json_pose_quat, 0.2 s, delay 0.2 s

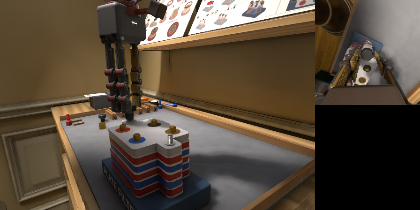R 448 78 173, 0 0 -100, 79 61 0, 40. Camera 350 -313 252, 38 90 -23, 92 -39 -4
{"arm": {"position": [0.448, 0.078, 0.173], "rotation": [0.002, -0.443, -0.896, 0.001], "gripper": 0.040}}

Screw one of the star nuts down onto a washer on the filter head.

{"arm": {"position": [0.447, 0.079, 0.173], "rotation": [0.001, -0.074, -0.997, 0.001], "gripper": 0.024}}
